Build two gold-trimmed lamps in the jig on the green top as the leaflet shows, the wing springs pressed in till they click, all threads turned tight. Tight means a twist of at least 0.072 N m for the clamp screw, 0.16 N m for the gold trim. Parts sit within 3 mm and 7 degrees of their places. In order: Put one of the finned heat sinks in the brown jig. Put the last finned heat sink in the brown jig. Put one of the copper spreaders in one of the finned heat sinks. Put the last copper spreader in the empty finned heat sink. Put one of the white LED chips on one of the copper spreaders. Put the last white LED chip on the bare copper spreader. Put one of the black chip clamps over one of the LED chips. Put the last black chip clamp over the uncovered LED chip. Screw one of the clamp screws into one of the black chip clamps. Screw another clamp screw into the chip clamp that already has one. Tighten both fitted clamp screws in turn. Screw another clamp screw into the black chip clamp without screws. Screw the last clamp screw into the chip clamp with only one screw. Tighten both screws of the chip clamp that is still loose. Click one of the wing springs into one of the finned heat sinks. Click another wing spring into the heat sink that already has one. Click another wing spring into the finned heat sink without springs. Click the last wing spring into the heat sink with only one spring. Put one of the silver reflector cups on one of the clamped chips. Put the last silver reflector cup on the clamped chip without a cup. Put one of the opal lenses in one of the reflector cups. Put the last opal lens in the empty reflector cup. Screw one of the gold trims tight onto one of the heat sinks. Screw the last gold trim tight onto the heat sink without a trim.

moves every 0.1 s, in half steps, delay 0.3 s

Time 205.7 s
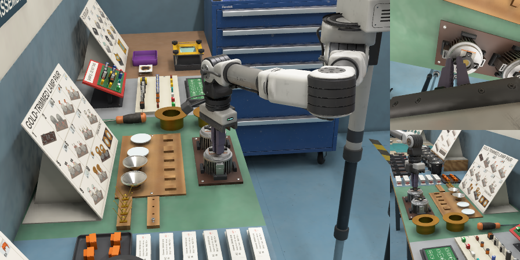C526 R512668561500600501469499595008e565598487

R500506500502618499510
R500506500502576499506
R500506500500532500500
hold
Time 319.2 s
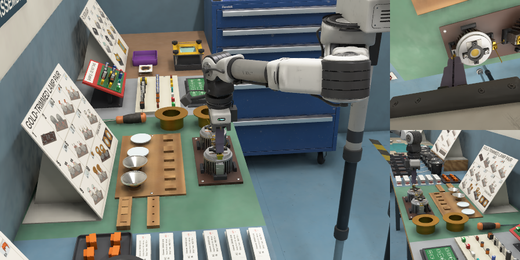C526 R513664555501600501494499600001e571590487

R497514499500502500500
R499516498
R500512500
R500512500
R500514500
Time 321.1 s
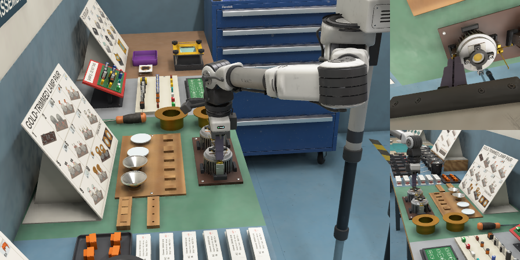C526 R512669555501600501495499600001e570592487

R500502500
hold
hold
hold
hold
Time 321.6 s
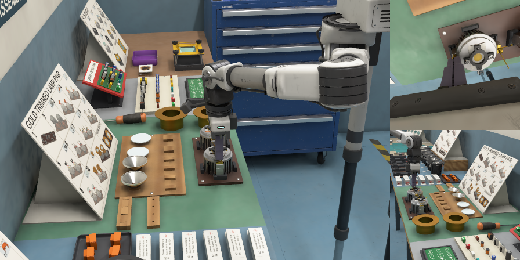C526 R512669555501600501495499600001e570592487

hold
hold
R500478500
R498452501
R490436502
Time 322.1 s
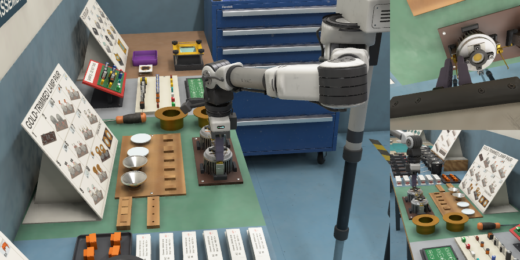C526 R512669555501600501495499600012e570592487

R476436504
R442456512
R412480519499498498540
R397504523500498500540
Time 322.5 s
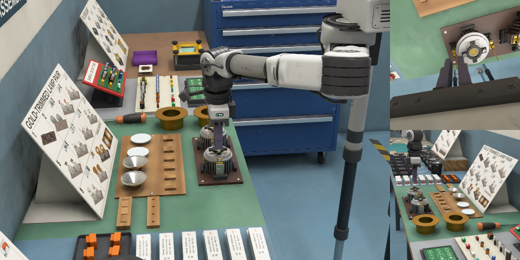C526 R510658556500600501495499600012e570587488

R397518523500500500540
R399526523498500501540
R398532521498500501540
R399538523501500502540
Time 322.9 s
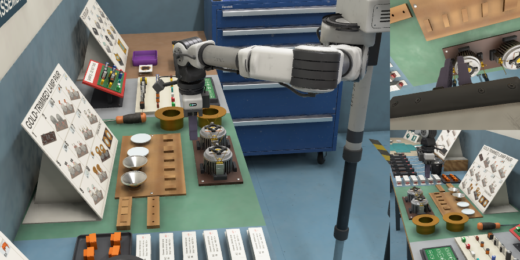C526 R488657561502600501494499600033e553588495

R400540522501500502529
R406542519
R416542517
R438536512499498503500
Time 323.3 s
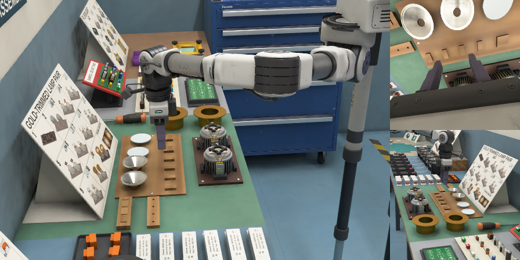C526 R469664565502600501494499600067e536594505

R459528507
R480516504
hold
hold
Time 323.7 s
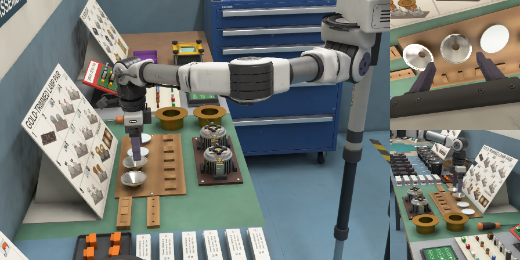C526 R455671568501600501493499600081e527600514

hold
R500516500
R498532501
R499536503
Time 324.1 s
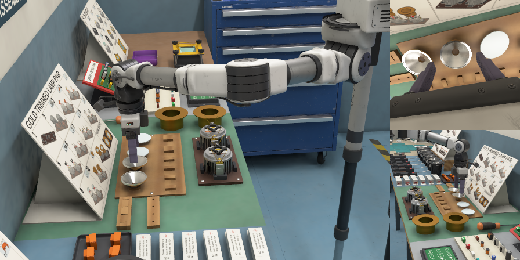C526 R455672568501600501493499600081e526600514

R501530502
R501518502
R500508500
hold
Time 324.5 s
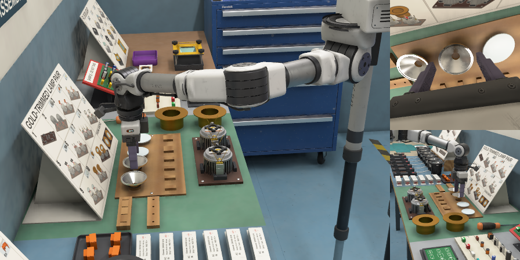C526 R454678569501600501493499600081e526603514

R500502500500500500484
hold
hold
hold
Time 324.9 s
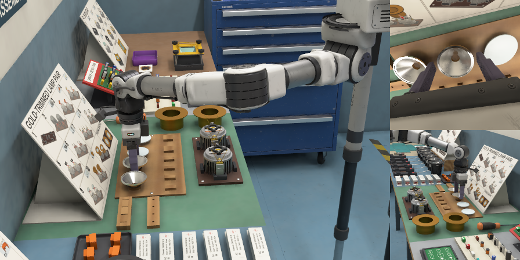C526 R454679569501600501493499600081e525604515

hold
hold
hold
hold
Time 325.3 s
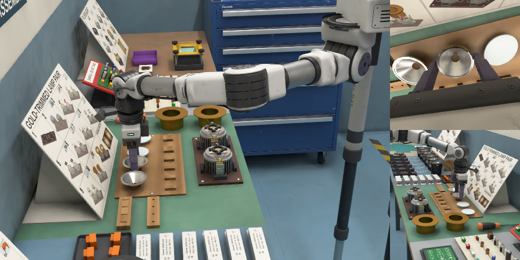C526 R454679569501600501493499600067e525604515

R500492500
R503482501
R511470506
R525462513
R550456529
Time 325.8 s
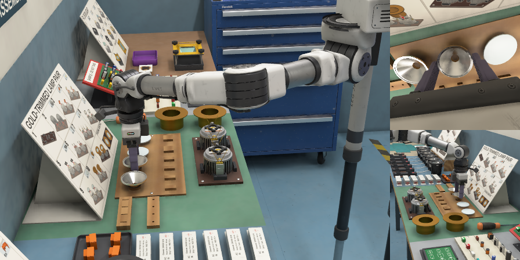C526 R455678569501600501493500600066e526603514

R571456543
R586460552500502500500
R593462553
R597468556
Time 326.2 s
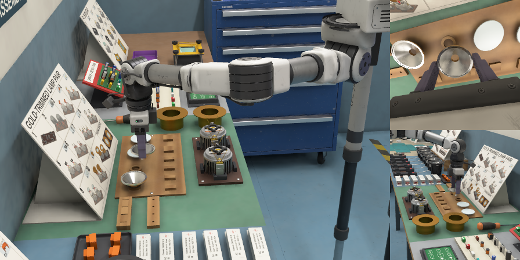C526 R464669574500600501493499600066e529597512

R597470556
R597474556
R595476557
R593480558
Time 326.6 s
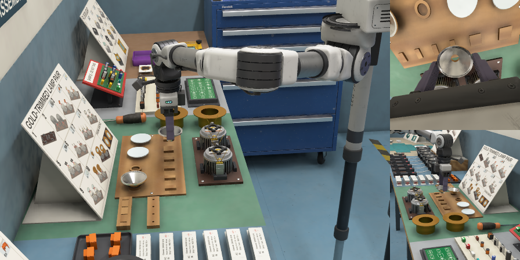C526 R484662586500600500494500600066e532591510

R586484552501502497500
R568492540
R547500527
R523502514
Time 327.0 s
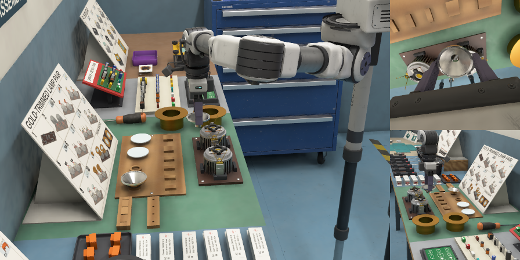C526 R503657597500600500495500600066e532586512

hold
hold
hold
R499514503
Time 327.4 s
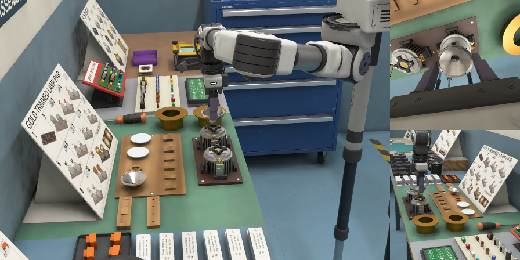C526 R510657601501600501495499600066e531585513

R500526504
R501524502
R500514500
R500510500
R500510500
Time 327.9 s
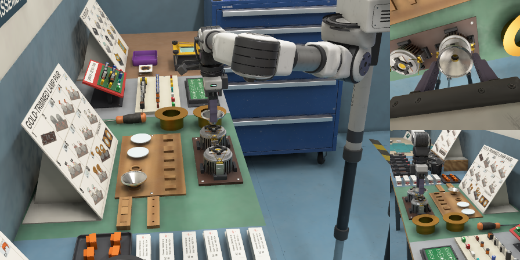C526 R510661601501600501495499600066e530587514

R500508500
R500506500
hold
hold
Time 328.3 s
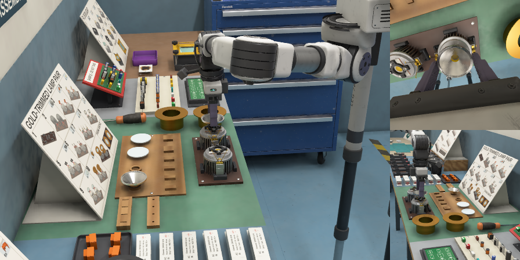C526 R510663601501600501495499600066e529588514

R500500500500500500509
hold
hold
hold
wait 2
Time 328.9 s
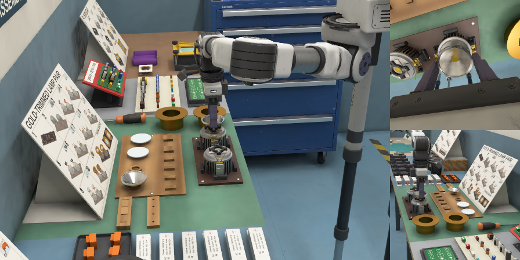C526 R510664601501600501495499600073e529588514

R500492500
R499484498
R489478490
R475478474
R455486452
